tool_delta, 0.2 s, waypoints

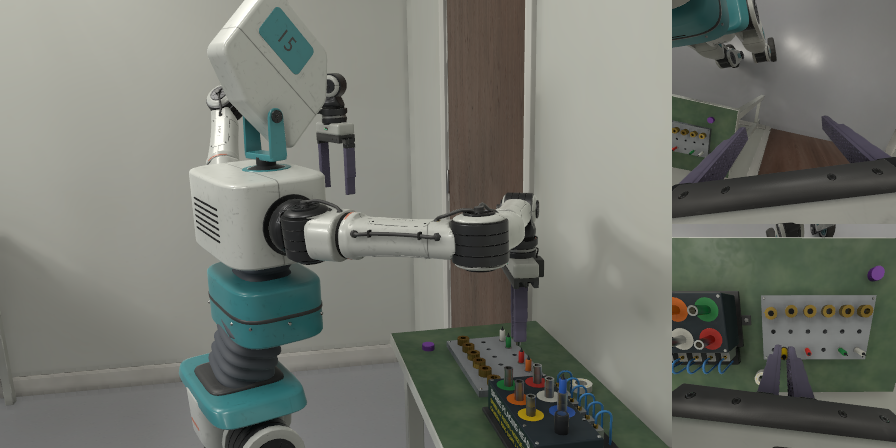R 341 546 1265, 1 100 1, 5 -1 100, 10. L -12 309 1732, 0 100 0, -46 0 89, 128. Base. Camera 652, -1 23 97, 100 5 0

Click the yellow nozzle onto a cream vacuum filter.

R507449487501501500490 L500500500500500500500 B500500500
